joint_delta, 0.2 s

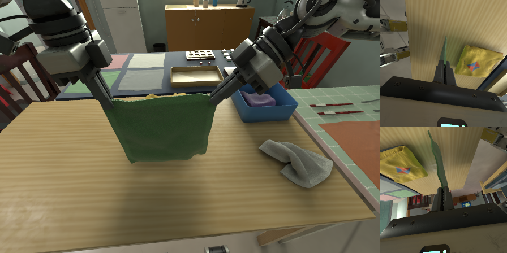R joints 119 56 -111 114 -46 54 136, 397 -94 1035, 1 67 -74, -100 2 0, 3. L joints 100 42 -77 107 106 -101 -24, 403 141 1037, -1 -10 -99, 100 -2 0, 3. Torso joints 360. Base. Head -6 46. Camera 120 -8 1234, 69 -7 -72, -10 -99 0

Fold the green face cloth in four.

R490505491513486484500497 L497509482517494520503497 B500500500
